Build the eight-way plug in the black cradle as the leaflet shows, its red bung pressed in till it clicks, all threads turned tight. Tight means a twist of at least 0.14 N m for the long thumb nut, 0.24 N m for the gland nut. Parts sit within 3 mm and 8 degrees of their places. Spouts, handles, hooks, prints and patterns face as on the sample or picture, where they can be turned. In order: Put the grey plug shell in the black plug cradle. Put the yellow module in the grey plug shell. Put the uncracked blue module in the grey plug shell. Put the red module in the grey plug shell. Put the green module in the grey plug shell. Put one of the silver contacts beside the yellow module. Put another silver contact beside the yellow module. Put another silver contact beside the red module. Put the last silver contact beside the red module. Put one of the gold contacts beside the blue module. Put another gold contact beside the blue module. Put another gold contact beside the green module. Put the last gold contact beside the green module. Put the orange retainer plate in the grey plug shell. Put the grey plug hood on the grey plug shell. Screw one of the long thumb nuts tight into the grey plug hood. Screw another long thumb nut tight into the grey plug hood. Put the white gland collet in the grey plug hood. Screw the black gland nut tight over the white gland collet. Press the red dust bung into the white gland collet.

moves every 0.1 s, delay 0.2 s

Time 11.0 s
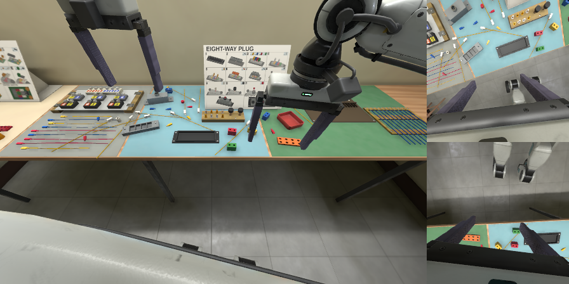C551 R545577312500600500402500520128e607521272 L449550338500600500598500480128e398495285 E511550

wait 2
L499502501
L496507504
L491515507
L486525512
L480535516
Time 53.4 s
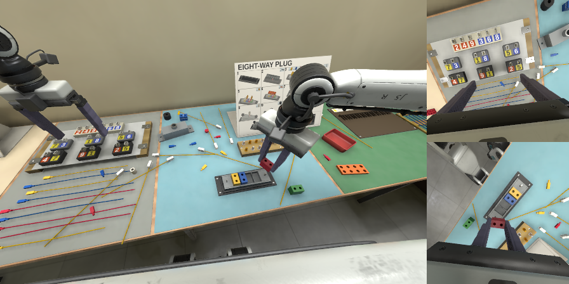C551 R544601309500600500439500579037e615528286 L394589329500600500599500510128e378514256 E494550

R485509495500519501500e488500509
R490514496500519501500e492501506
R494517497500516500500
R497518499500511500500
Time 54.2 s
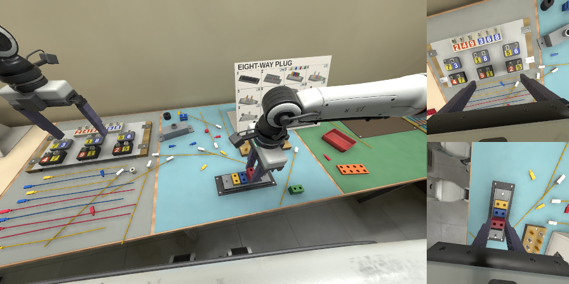C551 R534611305500600499482501598037e607530294 L394589329500600500599500510128e378514256 E494550

hold
hold
hold
R500501501500501500500
R500503501
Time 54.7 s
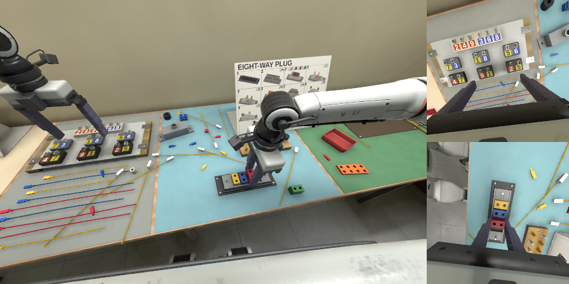C551 R534612305500600500482500598037e606531294 L394588329500600500599500510128e378514256 E494550

R500505500
R500507500
R500509500
R500508500
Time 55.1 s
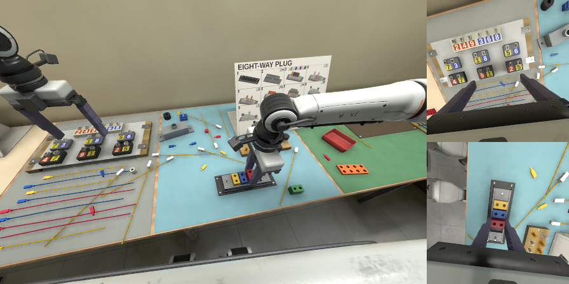C551 R533614305500600500483500598037e606531294 L394589329500600500599500510128e378514256 E494550

R500504500
hold
R500501500
hold
hold
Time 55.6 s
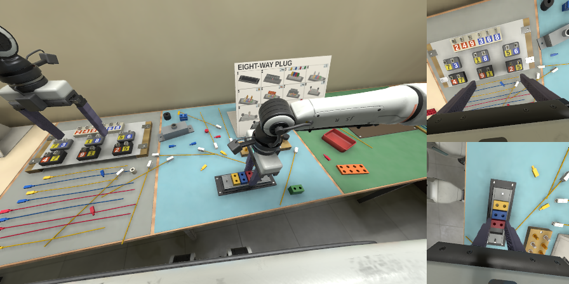C550 R533616305500600500483500598037e606533295 L394589329500600500599500510128e378514256 E494550

R500501500500500500517
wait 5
R500499500
R500498500
R500492500500499500500
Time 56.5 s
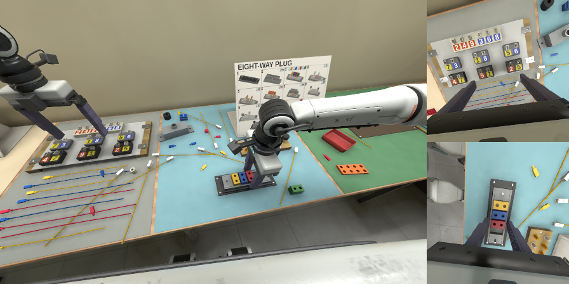C550 R534617305500600500483500598054e606533295 L394589329500600500599500510128e378514256 E494550

R500485500500497500500
R501481500500493500500
R504480499500488500500
R506482498500483500500
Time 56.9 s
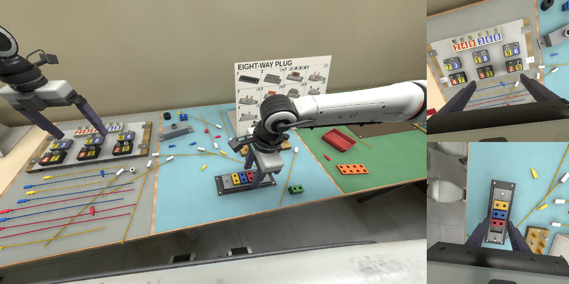C551 R533613305500600500481500598054e606531294 L394588329500600500599500510128e378514256 E494550

R510487497500481499500
R514491497500481500500
R517494495500481500500
R520497494500481500500e517497484
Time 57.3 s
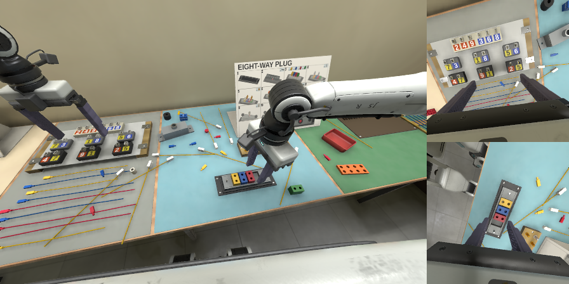C550 R536606305500600500459500591054e610528292 L394589329500600500599500510128e378514256 E494550

R522499495500481500500
R523500494500481500500
R524501494500481499500
R523501494500481499500
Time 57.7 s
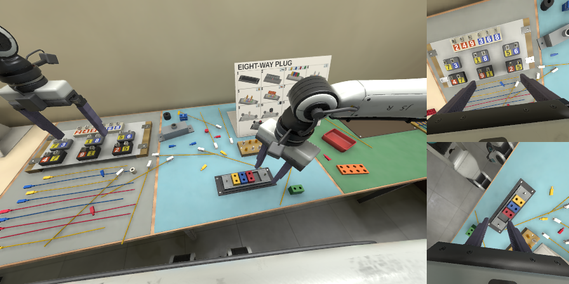C550 R545604302499600500434499575054e618528284 L394589329500600500599500510128e378514256 E494550

R523501494499481499500
R524500494499481499500
R523500493500481500500
R522501494500481500500
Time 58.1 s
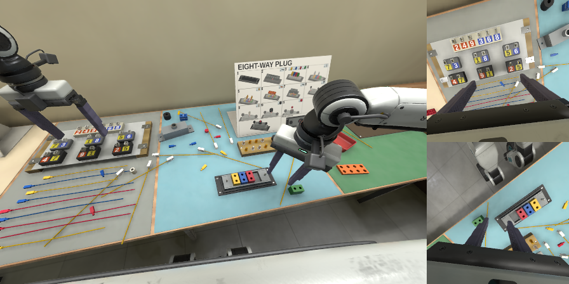C551 R555604300500600500415500553054e626530275 L394588329500600500599500510128e378514256 E494550

R522502494500481500500
R520505495500481499500
R516508496500481499500
R512511497500481499500
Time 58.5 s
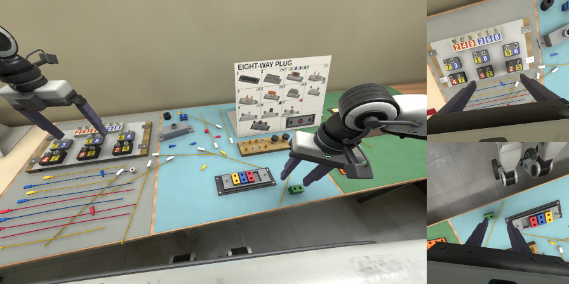C551 R565605297499600500404499527054e632532264 L394588329500600500599500510128e378514256 E494550

R509514498500482500500
R506515498500485500500
R503513499500489500500
R501509500500493500500
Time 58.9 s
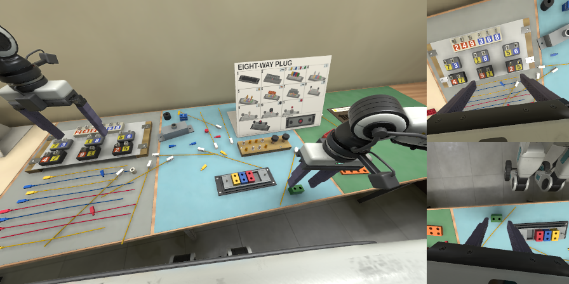C551 R570609296500600500400500499054e635535258 L394588329500600500599500510128e378514256 E494550

R500505501
hold
hold
R500500500
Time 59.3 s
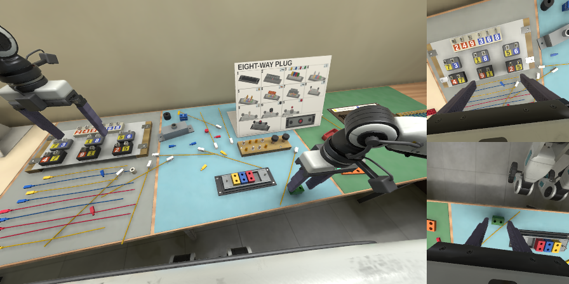C551 R571613295500600500401500487054e635536257 L394588329500600500599500510128e378514256 E494550

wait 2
R500502500
R500505500
R500510500
R500513500
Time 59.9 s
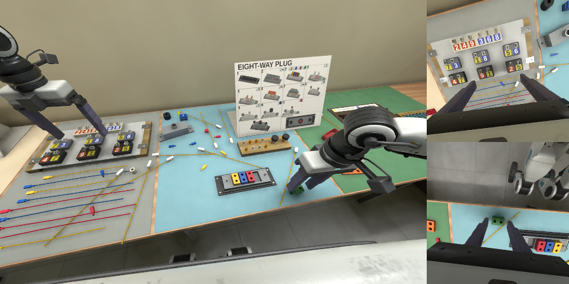C550 R571614296500600500401500488054e635536257 L394588329500600500599500510128e378514256 E494550

R500510500
R500505500
hold
hold
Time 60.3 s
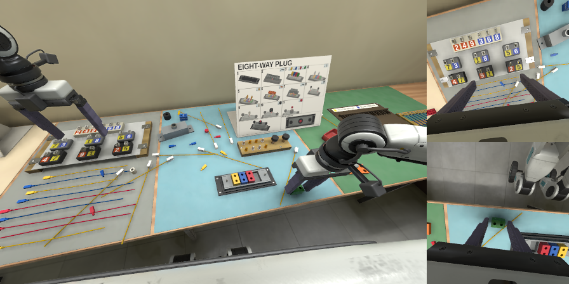C551 R571619295500600500401500488054e635537258 L394588329500600500599500510128e378514256 E494550

R500500500
hold
R500500500500501500460
R500500500500501500460
R500500500500500500460
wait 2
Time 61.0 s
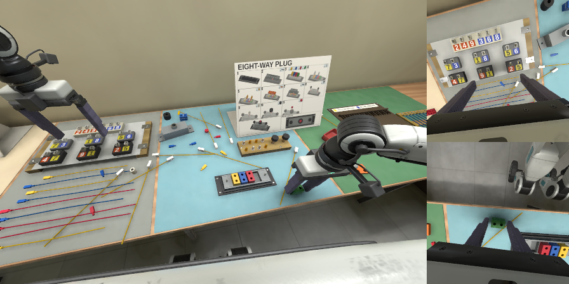C551 R571619296500600500401500488054e635537258 L394588329500600500599500510128e378514256 E494550

R500500500500500500463
hold
R500498500
R500495500e500496502
R499488500500502500500
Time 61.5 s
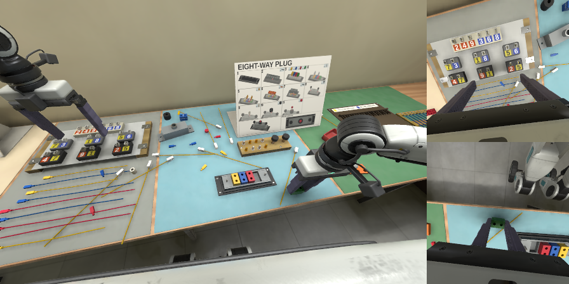C551 R571619296500600500401500488037e635537258 L394588329500600500599500510128e378514256 E494550

R499481500500505500500
R498479500500510500500
R497480501499515500500
R494483502499518500500
